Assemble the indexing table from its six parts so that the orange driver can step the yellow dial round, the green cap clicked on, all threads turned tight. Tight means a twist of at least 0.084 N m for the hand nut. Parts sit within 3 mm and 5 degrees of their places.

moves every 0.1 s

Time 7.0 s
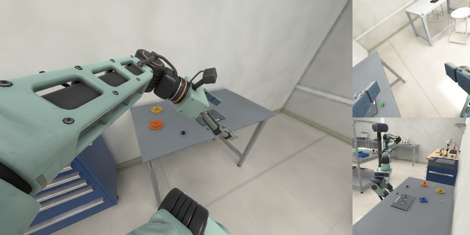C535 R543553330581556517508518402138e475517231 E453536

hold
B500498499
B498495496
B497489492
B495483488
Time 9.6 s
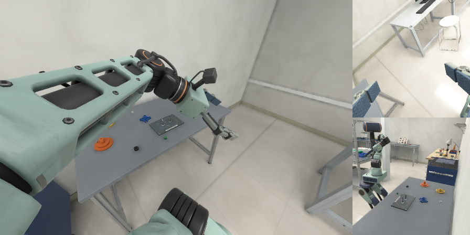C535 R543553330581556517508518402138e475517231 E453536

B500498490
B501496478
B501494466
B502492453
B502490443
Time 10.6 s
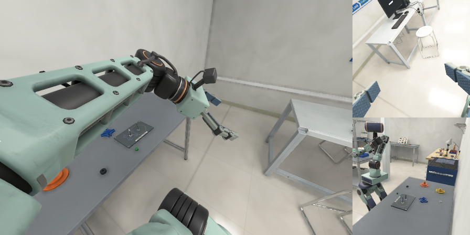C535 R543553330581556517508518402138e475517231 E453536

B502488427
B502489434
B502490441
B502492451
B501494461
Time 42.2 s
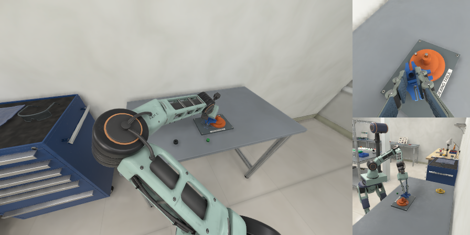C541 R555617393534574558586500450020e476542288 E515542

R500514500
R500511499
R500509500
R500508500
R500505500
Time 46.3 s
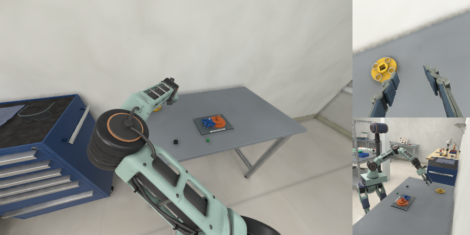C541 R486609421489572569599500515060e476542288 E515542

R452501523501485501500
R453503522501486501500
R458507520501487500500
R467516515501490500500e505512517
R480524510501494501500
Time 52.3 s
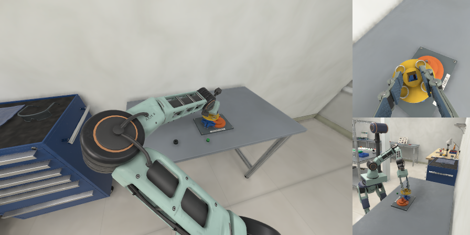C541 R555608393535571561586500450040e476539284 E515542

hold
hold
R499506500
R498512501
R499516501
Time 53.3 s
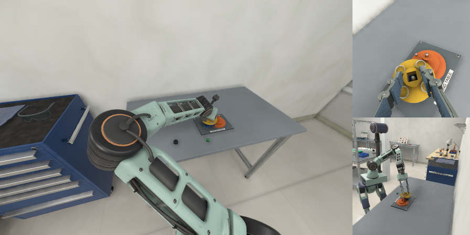C541 R555618393536571561586500450040e476541287 E515542

R499511500
R499509500
R499506500
hold
hold
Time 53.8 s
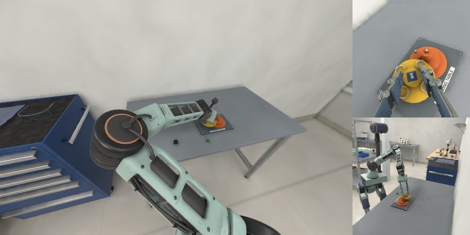C541 R555622393536571561586500449040e476542288 E515542

R499501500
R499502501
hold
hold
R500500500
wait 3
R500500500500500500515
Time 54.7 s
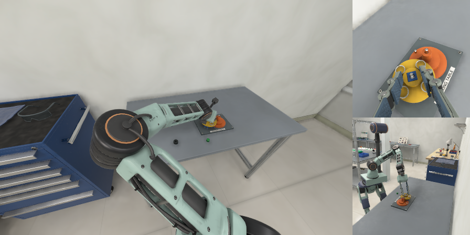C541 R555622393536571561586500450040e476542288 E515542

hold
hold
hold
hold
hold
R500498500
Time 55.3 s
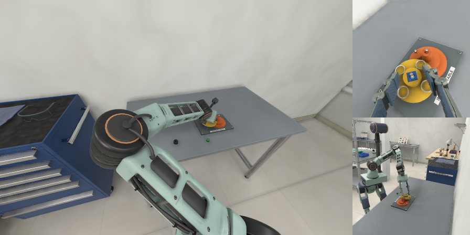C541 R555622393536571561586500450056e476542288 E515542

R499493499
R497486495500500500481
R495481487499501501500
R493482478498502501500
R491490469497503502500
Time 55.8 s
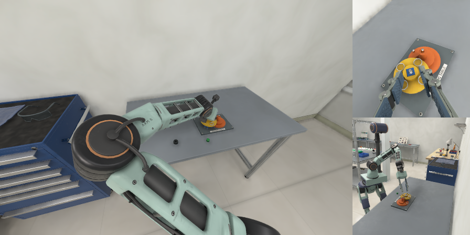C541 R552614386536572559586500448036e474539281 E515542

R488497462496503503500
R487502457495503503500
R488505455495504503500
R488506455495504503500
R489507459495504502500
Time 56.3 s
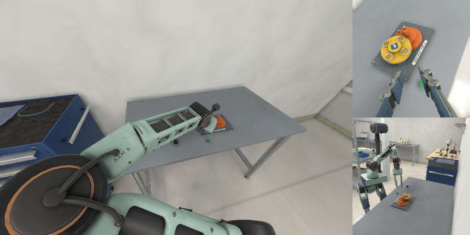C541 R546615363535579551582501443037e469539262 E515542

R491509468496503502500
R494512479
R497513489498501501500
R499512495
R500507499
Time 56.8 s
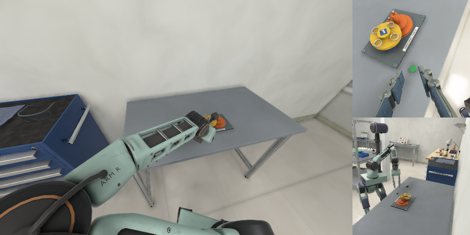C541 R544621354534581547581500441037e467541255 E515542

R500502500
hold
hold
R503505503
R505510505
R507515508e502500517
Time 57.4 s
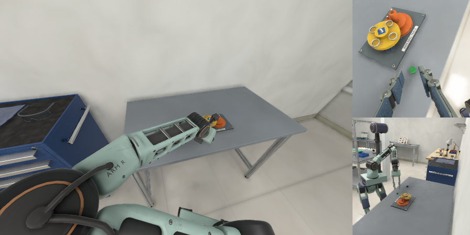C541 R545624356534581547581500441037e467541258 E515542

R508517509
R508517510
R507514508
R505510506
R503507504
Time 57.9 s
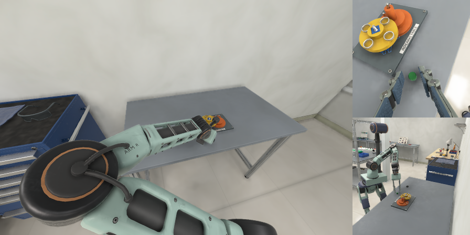C541 R549631360535581547581500441037e469541268 E515542

R502504502
hold
hold
R499500500500500500463
hold
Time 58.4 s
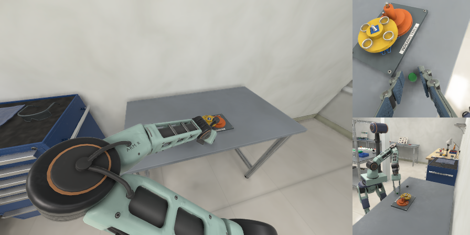C541 R549632361535581547581500441031e470541269 E515542

hold
hold
hold
hold
hold
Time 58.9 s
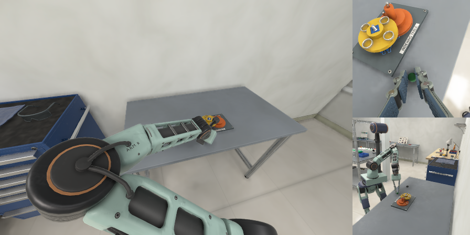C541 R549632361535581547581500441018e470541269 E515542

hold
R501492500
R502482502
R506472509
R511466518
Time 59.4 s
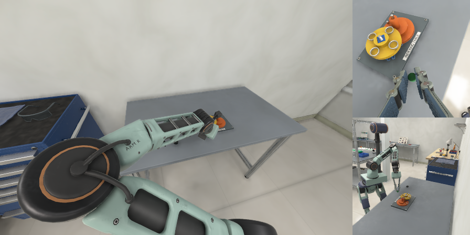C541 R550625362534581547581500441018e470539268 E515542

R518470529
R524475538
R527479543
R526480543
R526481543
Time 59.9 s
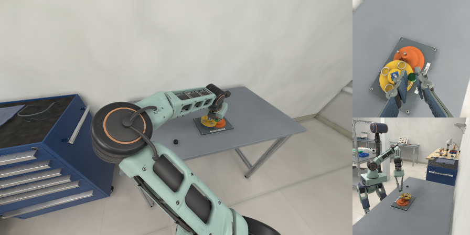C541 R563611385534582546581500441018e479537287 E515542

R524483540
R520491532
R515498524
R507508514
R503512506501500499500
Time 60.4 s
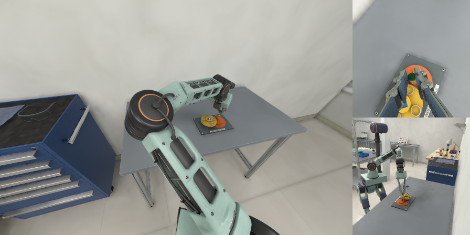C541 R571610398534581547581500441018e488539301 E515542

R500510502
hold
hold
hold
R500504500
R499507501
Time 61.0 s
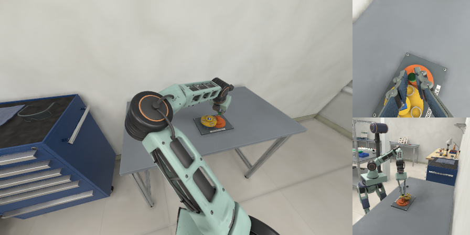C541 R571612399535581547581500441018e488540302 E515542

R500509501
R500508500
R500508500
R500508500
R499510500
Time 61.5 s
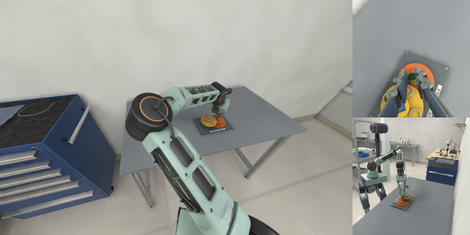C541 R572617399535581547581499441018e487542303 E515542

R499509500
R499512500
R499515500
R499516500
hold
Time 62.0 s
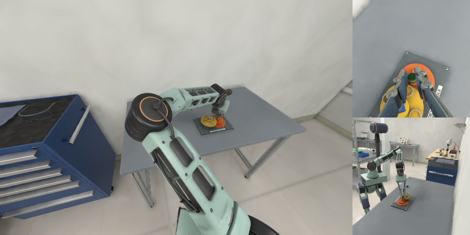C541 R572617399536579549581500441018e487542304 E515542

hold
R499510500
R499506500
R499502500
R499498500
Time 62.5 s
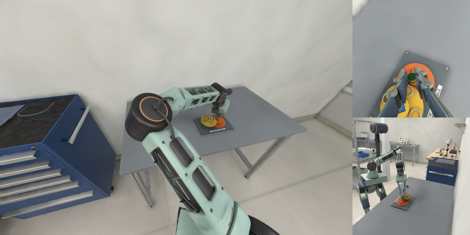C541 R572617399535580548581500441018e487542303 E515542

hold
hold
R499498500500500500515
hold
hold
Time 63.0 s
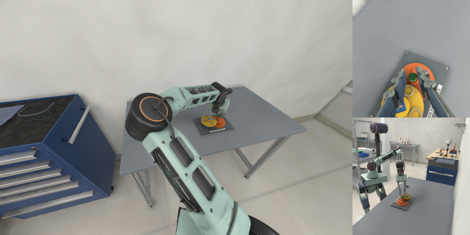C541 R571616399535581547581500441031e487542303 E515542

hold
R500499500
R499492499
R496483497499499501513
R490477492498497501500
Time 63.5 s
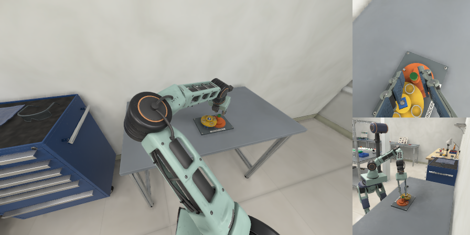C541 R570611398534581547581500442039e487541302 E515542

R482476487496495501500
R470484482493492502500
R462495478490489502500
R457504476488487503500
R454506475488486503500
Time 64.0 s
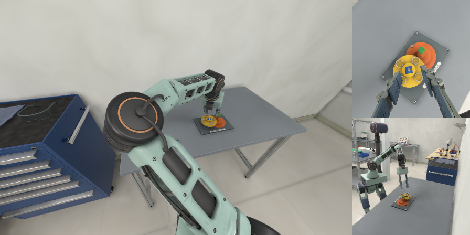C541 R552607387523589539591495458046e484534291 E515542

R454507474488486503500
R454507474487486504500
R454508474487486504500
R454508474487486504500
R453508474487485504500
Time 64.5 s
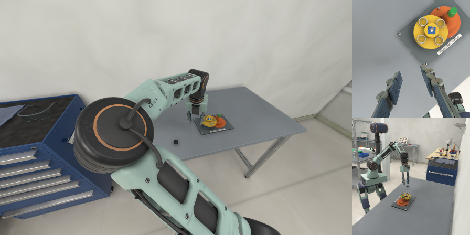C541 R529610373510597524598494482046e481530280 E515542

R455507475488486503500
R454507475488486503500
R456506475488487504500
R463508479489489504500
R472510484492491503500
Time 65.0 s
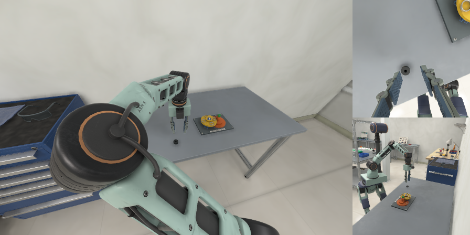C541 R505614359501600503600499510046e480529274 E515542

R483514491495494501500
R493515496
R498510499
R500503500500500501500
hold
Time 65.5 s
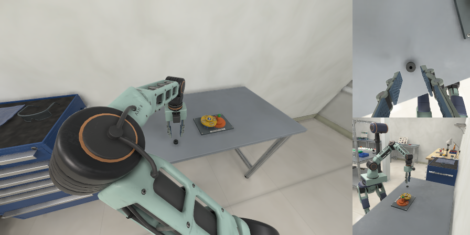C541 R502619357500600500599500514046e479530274 E515542

hold
R500506500
R499512499
R499518499
R499521500
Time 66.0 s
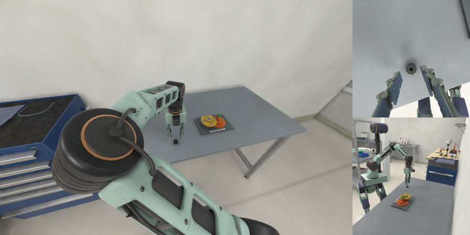C541 R502624357500600500599500513046e478532275 E515542

R500521501
R500518500
R500513500
R500510500
R500505500
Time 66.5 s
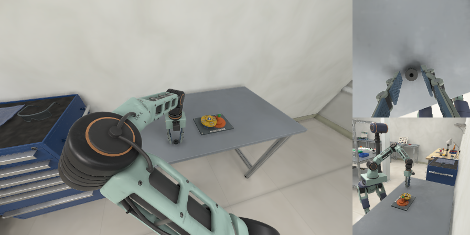C541 R502632357500600500599500513046e476535277 E515542

hold
hold
R500500500500500500479
hold
hold
hold
